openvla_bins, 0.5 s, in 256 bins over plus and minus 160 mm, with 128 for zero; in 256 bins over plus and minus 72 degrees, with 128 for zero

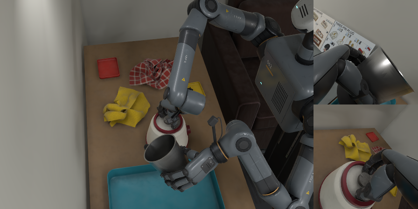R 44 57 1357, -1 64 77, -54 -65 54, 48, tips 17 14 124, 26 79 125, 6 79 125, -13 40 66. L 45 187 1055, -72 14 68, 41 -70 58, 90, tips 16 24 117, 27 -83 125, 6 -82 126, -16 -83 122. Camera 1241, 1 -64 -77

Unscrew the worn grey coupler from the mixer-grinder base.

128 128 129 126 194 206 127 128 128 128 128 128 128 128 128 128 128 128 128 128 128 128 128 128 128 201 128 128 128 128 128 128 128 128 128 128 128 128
